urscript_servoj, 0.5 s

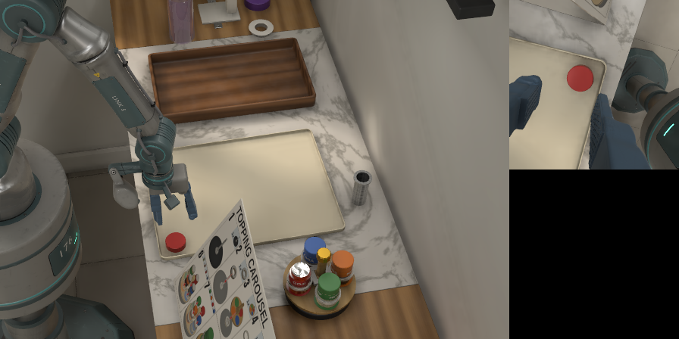R joints -9 18 137 0 25 -104, 382 52 112, -1 0 -100, -92 -39 1, 58. Torso joints 246. Base. Camera 806 -996 1589, -13 63 -76, 97 23 3
servoj([-0.1494, 0.3178, 2.3952, -0.0071, 0.4365, -1.8187])
rq_move(92)
set_torso([0.246])
set_base([0.000, 0.000, 0.0000])

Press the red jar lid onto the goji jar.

servoj([-0.1484, 0.4521, 2.4149, -0.0033, 0.2743, -1.8303])
